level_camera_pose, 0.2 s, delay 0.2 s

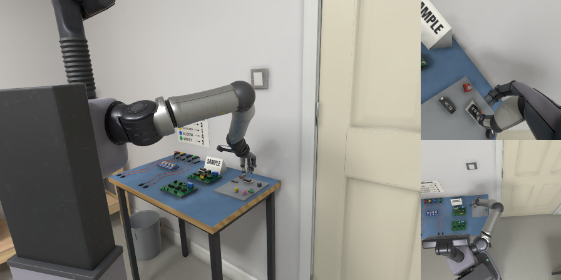R 132 435 1067, 0 100 0, 66 1 75, 26, tips 13 20 104, 20 59 105, 5 59 105, -9 34 56. Base. Camera 495, -2 25 97, 100 7 0
R533609517500600500566501575026t500500500i500500500m500500500r500500500 B500500500

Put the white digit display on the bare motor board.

R533614517t500501500i500499500m500499500
